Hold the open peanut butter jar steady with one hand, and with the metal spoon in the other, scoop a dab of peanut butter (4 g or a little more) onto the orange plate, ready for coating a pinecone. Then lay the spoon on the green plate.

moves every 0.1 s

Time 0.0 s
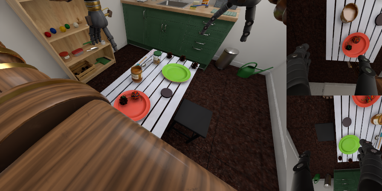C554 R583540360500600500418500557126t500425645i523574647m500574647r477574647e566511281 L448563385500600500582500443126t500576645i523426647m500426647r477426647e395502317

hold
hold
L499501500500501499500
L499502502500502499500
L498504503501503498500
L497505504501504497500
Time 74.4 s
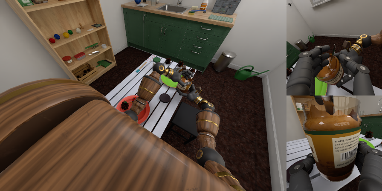C554 R579645377450507586586500550083t500450645i523551646m500551647r477551647e569621253 L578615367592540499484534407025t500522645i523479647m500480647r477479647e479628303

L514505501
L511504499
L507502498
R500498500 L504500499
hold
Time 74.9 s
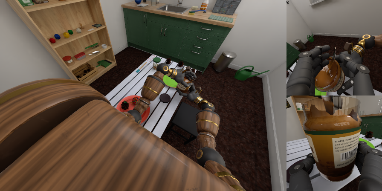C554 R579645377450507586587500550083t500450645i523551646m500551647r477551647e569621253 L583617367591540498483534407025t500522645i523479647m500480647r477479647e484627303

hold
R500497499
hold
R499498499
Lt500496500i500505500m500505500r500505500
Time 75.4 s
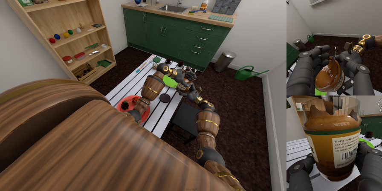C554 R579645377450507586586500550083t500450645i523551646m500551647r477551647e569621253 L583617367591540498483534407024t500522645i523479647m500480647r477479647e484627303

hold
Lt500496500i500505500m500505500r500505500
Lt500496500i500505500m500505500r500505500
L500499499t500496500i500505500m500505500r500505500
Lt500496500i500505500m500505500r500505500
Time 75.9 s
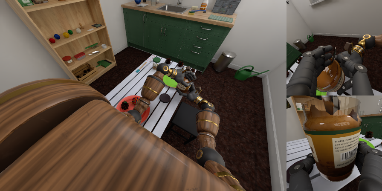C554 R579645377450507586586500550083t500450645i523551646m500551647r477551647e569621253 L583617367591540498483534407011t500516645i523487647m500487647r477487647e484627303

Lt500496500i500505500m500505500r500505500
Lt500496500i500505500m500505500r500505500
Lt500496500i500506500m500505500r500500499
Lt500501500i500506500m500505500r500499499
Lt500498499i500501499m500501499r500504499
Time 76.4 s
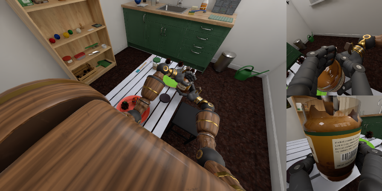C554 R578645377450507586586500550083t500450645i523551646m500551647r477551647e569621253 L583617367591540498483534407003t500513645i523494647m500493647r477488646e484627303

Lt500495498i500501498m500502498r500505499
Lt500493497r500506499
Lt500493497i500502499m500503499
Lr500506498
Lt500495498
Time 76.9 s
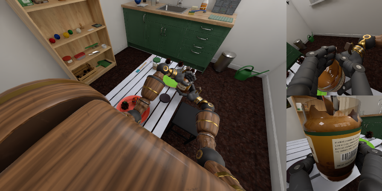C554 R579645377450507586586500550083t500450645i523551646m500551647r477551647e569621253 L583617367591540498483534408000t500511644i523494646m500493646r477489647e484627303

hold
hold
Lt500488495i500506498m500506497r500510496
Lt500478489i500511495m500512495r500516493
Lt500473484i500514493m500515493r500519491
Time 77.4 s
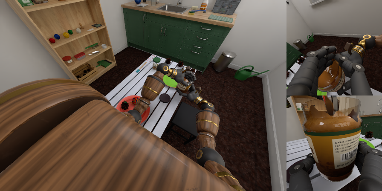C554 R578645377450507586587500550083t500450645i523551646m500551647r477551647e569621253 L583617367591540498483534408000t500509643i523495645m500494646r477490647e484627303

Lr500520491
Li500514492m500515492r500521490
hold
L499499499
L497496500497501497500
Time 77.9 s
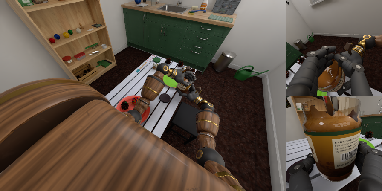C554 R578645377450507586587500550083t500450645i523551646m500551647r477551647e569621253 L583616367592540498483534407000t500508643i523496645m500494646r477490647e484627303

L495493501495502493500
L492489503492503489500
L490487504490504487500
L489487505490505486500
L490488506489504486500i500517492m500515493
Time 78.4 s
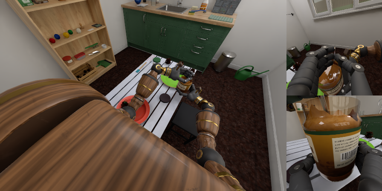C554 R579645377450507586586500550083t500450645i523551646m500551647r477551647e569621253 L578610369597518486483522404000t500508643i523494646m500494646r477492646e476627309

L493486508488503490500
L497484510488502495500
L500483510487500499500
L501483511485500502500
L502483511485500503500t500476486i500518490
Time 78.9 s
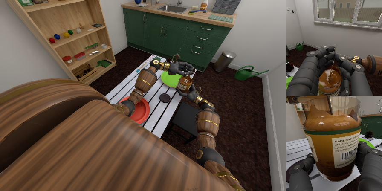C554 R579645377450507586586500550083t500450645i523551646m500551647r477551647e569621253 L577602375598509481481497402000t500508643i523494646m500494646r477492646e475623317

L502483510487500503500
L502483508490500502500
L501482507492500502500
L501481505493500502500
L501480504494499501500
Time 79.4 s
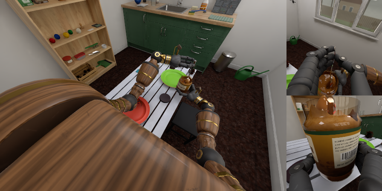C554 R579645377450507586586500550083t500450645i523551646m500551647r477551647e569621253 L579592380597509480482479404000t500508643i523494646m500495646r477492646e478617323

L500479502496499501500
L499477500
L499476498
L499474498502500499500
L499473497
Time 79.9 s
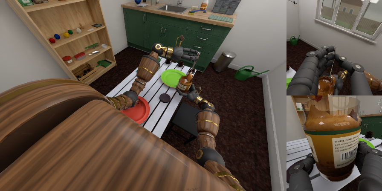C554 R579645377450507586586500550083t500450645i523551646m500551647r477551647e569621253 L578579380598509480483478404000t500508643i523494646m500495646r477492646e480613326

L499475497502501499500t500477487i500519490
L499479497
L499485498501500500500
L499492498
hold
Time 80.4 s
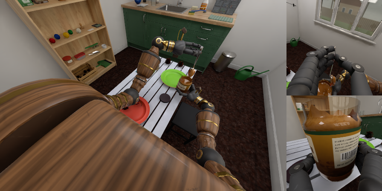C554 R579645377450507586586500550083t500450645i523551646m500551647r477551647e569621253 L578572379597509480482479404000t500508643i523494646m500495646r477492646e481610329

hold
hold
hold
hold
Li500519489m500514493r500519490
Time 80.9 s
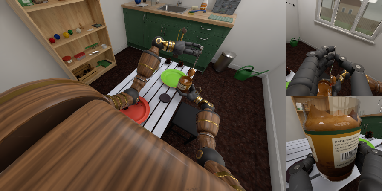C554 R579645377450507586586500550083t500450645i523551646m500551647r477551647e569621253 L578572379597509480482479404000t500508643i523494646m500495646r477492646e481610329

hold
hold
hold
hold
L498499498501500499500
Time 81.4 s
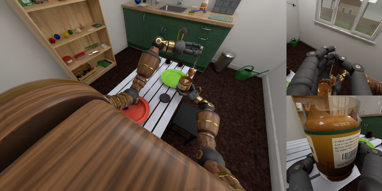C554 R579645377450507586586500550083t500450645i523551646m500551647r477551647e569621253 L578572379597509480482480404000t500508643i523494646m500495646r477492646e481610329

L490498494503501498500
L480498489505503497500
L468498483508505495500
L459498479510507493500
L455499477511507493500t500478488i500520489m500514494
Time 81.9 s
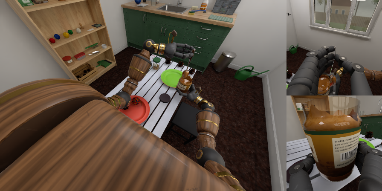C554 R579645377450507586586500550083t500450645i523551646m500551647r477551647e569621253 L562571371596504473473495404000t500508643i523494646m500495646r477492646e469616328

L455500476512507492500
R502499498500499500500 L455502476511508492500
R504499497 L455504476511508492500
R507500497500499499500 L455507476512508492500
R508501495500499499500 L456509476511508493500
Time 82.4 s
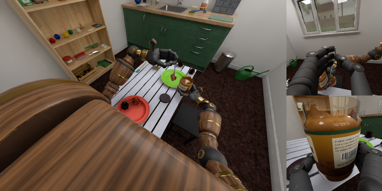C554 R581646376448507585586500552083t500450645i523551646m500551647r477551647e570620253 L537574358592498461462521410000t500509643i523494646m500495646r477492646e439619324

R510501494500498500500 L456512477511508493500
R510500494 L456514476511507492500
R510500495500498500500 L458516477511507492500
R508502496 L458519479510507493500
R506501498500499500500 L459522480510507493500i500520488m500513494
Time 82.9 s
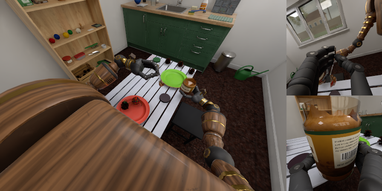C554 R586647374446507584584500554083t500450645i523551646m500551647r477551647e576618254 L516582347587496450456541420000t500509643i523494646m500495646r477492646e407609318

R504499498 L460524480510507493500
R502499498 L461526479510507493500
R501499498 L462527479510507493500
L463528480510506494500
L464530481510506494500
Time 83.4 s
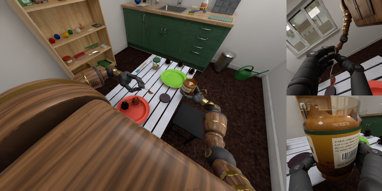C554 R587648373445507584584500555083t500450645i523551646m500551647r477551647e577618254 L495597336580496440454561435000t500509643i523494646m500495646r477492646e386590313

L464531481509506494500r500519489
L464532482509506494500
L465533482509506494500
L466533482509506495500
L466534482509506495500
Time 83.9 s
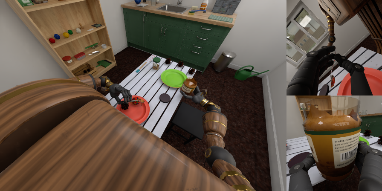C554 R587648373446507584584500555083t500450645i523551646m500551647r477551647e577618254 L474617325572498431456576453000t500509643i523494646m500495646r477493646e379580310

L467534482509506495500t500478488i500521487
L467535483509506495500
L468534484509506495500
L475527486507504496500
L482518489505503497500
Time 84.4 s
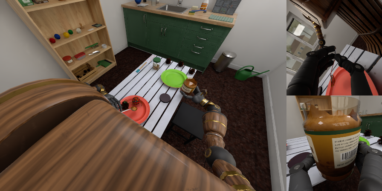C554 R587648373446507584584500555083t500450645i523551646m500551647r477551647e577618254 L458634317566502425461586468000t500509643i523495646m500495646r477493646e378586303

L490509494
L498503499501501500500
R501499500500499500500
hold
hold
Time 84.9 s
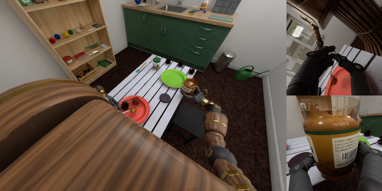C554 R587648373445507583583500555083t500450645i523551646m500551647r477551647e578617254 L457636316565503424460587469000t500509644i523495646m500495646r477493646e378587301

R499498499
hold
R498498500
hold
hold
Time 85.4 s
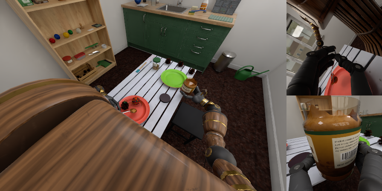C554 R587648373445507583583500555083t500450645i523551646m500551647r477551647e577617254 L457636316565503424460587470000t500509644i523495645m500495646r477494645e378587302

R500498499
hold
hold
hold
L500500499501500500500
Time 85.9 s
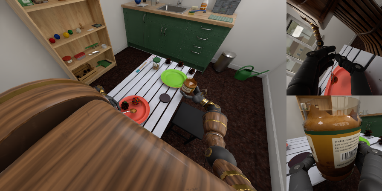C554 R587648373445507583583500555083t500450645i523551646m500551647r477551647e577617254 L456636316565503424460587470000t500509644i523495645m500495646r477494645e378587302

L500504499502500499500
L499509500503500499500
L499514500504500500500
L499516500504500500500
L500513500i500521487r500517491
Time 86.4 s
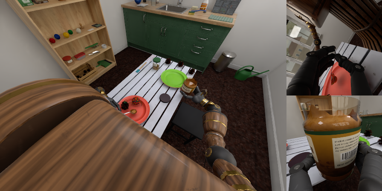C554 R587648373445507583583500555083t500450645i523551646m500551647r477551647e578617254 L456643316565507424461588474000t500509644i523495645m500495646r477494645e379592299

L500510500
L500509499501500500500
L499508499
L498505498
L497503497
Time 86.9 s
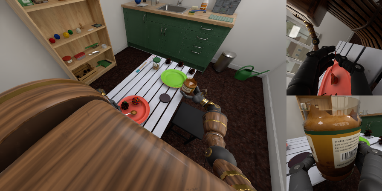C554 R587648373445507583583501555083t500450645i523551646m500551647r477551647e577617254 L456647316565507424461589475000t500509644i523495645m500496646r477493645e382598296

L495501496
L494500495
R500498500 L494500496
R500499501 L493499496
L493499496
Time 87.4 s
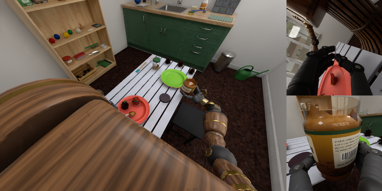C554 R587648373445507583583501555083t500450645i523551646m500551647r477551647e578617254 L453647314565507424461589475000t500509644i523495645m500496646r477493645e380595296

L494498496
L496494497
L498491498
L499490499
L500488500
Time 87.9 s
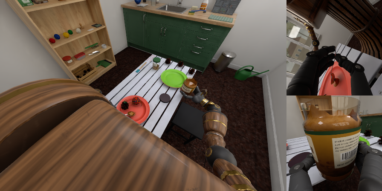C554 R587648373445507583583500555083t500450645i523551646m500551647r477551647e578617254 L451643313565507424461589475000t500510644i523495645m500496646r477493645e377588299

L502485500
L503484501
L503486502
L503489502
L502493500m500513493r500512494
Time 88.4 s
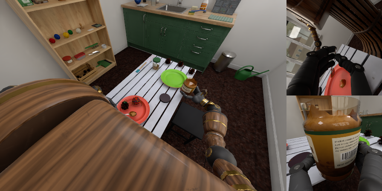C554 R587648373445507583583500555083t500450645i523551646m500551647r477551647e578617254 L453636314565507424461589475000t500510644i523497644m500496646r477496644e375577306

L500497499
hold
hold
hold
hold
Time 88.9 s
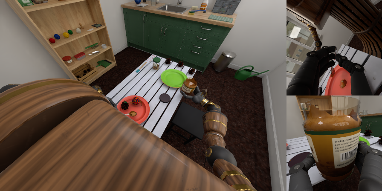C554 R587648373445507583583500555083t500450645i523551646m500551647r477551647e578617254 L453636314565507424461589475000t500510644i523497644m500496646r477496644e375576306

hold
L506494505500498500500
L514487511500497499500
L523480517500495499500
L530475523500494499500i500519489m500514492r500511495
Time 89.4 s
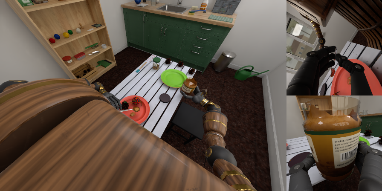C554 R587648373445507583583500555083t500450645i523551646m500551647r477551647e578617254 L459631319568507427463589473000t500510644i523497644m500496646r477496644e376574309

L532474526501494498500
L532476527503493498500
L533480530507493498500
L534484532509493498500
L534491534511493498500
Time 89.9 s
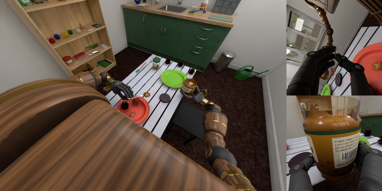C554 R587648373445507583583500555083t500450645i523551646m500551647r477551647e577617254 L480619337577512438469593479000t500510644i523497644m500496646r477496644e381583311

L534497535513494498500
L534501534513494499500
R500498500 L535504534513493500500
R501498500 L537507534512493501500
R501498499 L537507533511493502500
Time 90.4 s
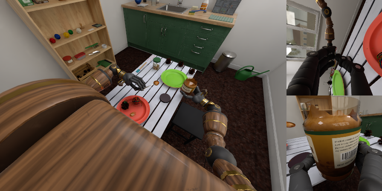C554 R587648373445507583583500555083t500450645i523551646m500551647r477551647e578617254 L498621355583523449471596496000t500510644i523497644m500496646r477496645e401607314

L537506531510493503500
L537506530510494504500
L538506530509494504500
R499498500 L539505529508493504500
L540505527507494505500t500476487i500517490m500515492r500511495
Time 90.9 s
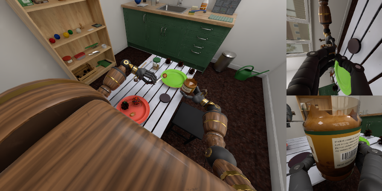C554 R587648373445507583583500555083t500450645i523551646m500551647r477551647e577617254 L520624372586536464465593508000t500510644i523497644m500496646r477496645e427618320

L541505525507494505500
L542504524507494506500
L542504524506495507500
L543504523506495508500
L543505523507494509500
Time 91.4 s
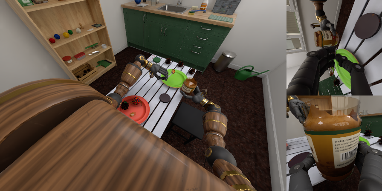C554 R587648373445507583583500555083t500450645i523551646m500551647r477551647e577617254 L544627387584549476453587515000t500510644i523497644m500496646r477496645e455618327

L540508524507494510500
L536512524507494511500
L526513521506494509500
L514511516505495507500
L505507508
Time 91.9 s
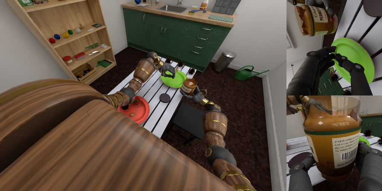C554 R587648373445507583583501555083t500450645i523551646m500551647r477551647e577617254 L561634399576565490437576518000t500510644i523497644m500496646r477496645e475611331

hold
L499500499501499501500
hold
hold
Lt500476486i500516491m500516491
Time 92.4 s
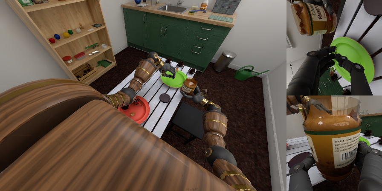C554 R587648373445507583583500555083t500450645i523551646m500551647r477551647e577617254 L561634400575566492436575518000t500510644i523497644m500496646r477496645e476611330

hold
hold
hold
L499498499
R500498499
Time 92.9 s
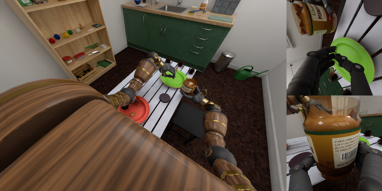C554 R587648373445507583583500555083t500450645i523551646m500551647r477551647e578617255 L561634400575566492436575518000t500510644i523497644m500496646r477496645e476611331

R500499501
L499499500
R499497500
hold
hold
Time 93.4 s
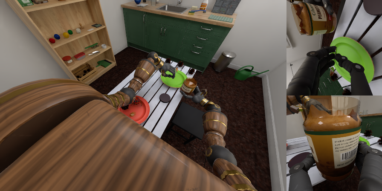C554 R587648373445507583583500555083t500450645i523551646m500551647r477551647e578617255 L561634400575566492436575518000t500510644i523497644m500496646r477496645e476611331

Li500515492m500516490r500510495
hold
hold
hold
hold
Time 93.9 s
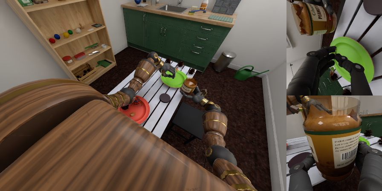C554 R587648373445507583583500555083t500450645i523551646m500551647r477551647e578617255 L561634400575566492436575518000t500510644i523497644m500496646r477496645e476611330

R497498498500499499500 L499505499500501499500
R494497497500497499500 L498513500499501499500
R489496497500494500500 L496522501499501499500
R486495497500492500500 L496527501499501499500
R484495497500491500500 L496527500498501499500
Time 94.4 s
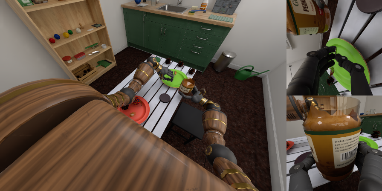C554 R582647372438507578578500562083t500450645i523551646m500551647r477551647e577616256 L560644400576565489438576518000t500510644i523497644m500496646r477496645e475611330

R483495496500491500500 L497522500499501498500
R484495496500491500500 L498516500500501499500
R486495497500492500500 L499512499
R490496497500494500500 L501507499
R493497497500496500500 L501504499
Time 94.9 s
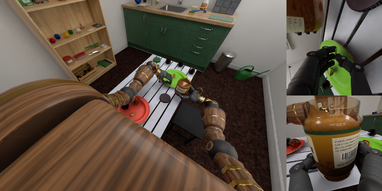C554 R574646370427507568568500573083t500450645i523551646m500551647r477551647e578612260 L559653400576563487439577518000t500510644i523497644m500496646r477496645e476610331

R496496498 L500501499
R498498499500499499500
Lt500475486i500514493m500517490
R499497500 L499499500
R499498500
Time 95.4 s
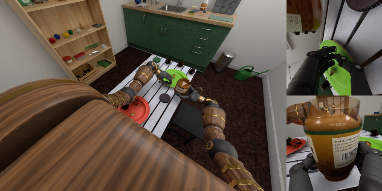C554 R573645370426507566567500575083t500450645i523551646m500551647r477551647e578612260 L559654400576564487439577518000t500510644i523497644m500495646r477496645e476610331

hold
hold
hold
hold
hold
